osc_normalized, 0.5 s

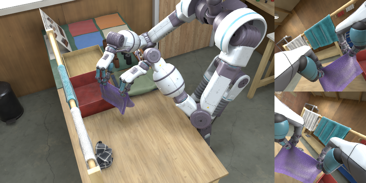R 721 -46 275, 23 28 -93, 76 55 35, 1, tips 19 43 153, 29 65 155, 6 64 154. L 644 79 274, 34 7 -94, -85 -40 -34, 2, tips 21 -45 153, 27 -67 155, 6 -68 153. Base. Camera 868 1005 1221, -22 -67 -71, -94 35 -4

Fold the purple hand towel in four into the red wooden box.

[0.228, -0.452, 0.053, 0.013, -0.022, -0.262, 1.00, 0.000, 0.000, 0.000, 0.000, 0.000, 0.000, 0.000, 0.000, 0.000, 0.366, -0.391, 0.052, 0.005, -0.021, -0.266, 1.00, 0.002, -0.006, 0.001, 0.001, 0.008, 0.000, 0.000, 0.009, 0.003, 0.000, 0.000, 0.000]
